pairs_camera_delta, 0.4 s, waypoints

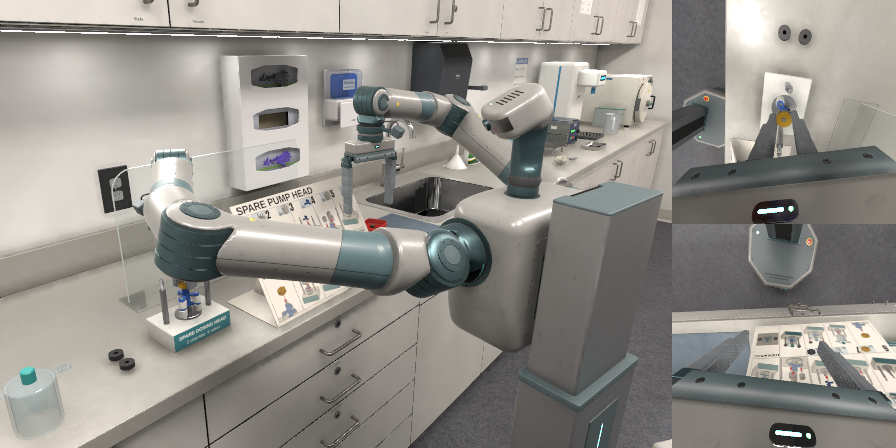R 85 -52 1276, 0 94 34, -79 20 -57, 128. L -334 127 1092, 0 94 33, -92 -14 37, 26. Base. Camera 615, 0 -94 -34

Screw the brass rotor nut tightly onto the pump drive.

R: position x=+0 y=+0 z=+0 rotation rx=+0.0 ry=+0.0 rz=+0.0 | L: position x=+0 y=+0 z=+0 rotation rx=-0.1 ry=+38.0 rz=+13.4 grip=-6 | base forward=+0 left=+0 turn_left=+0.0
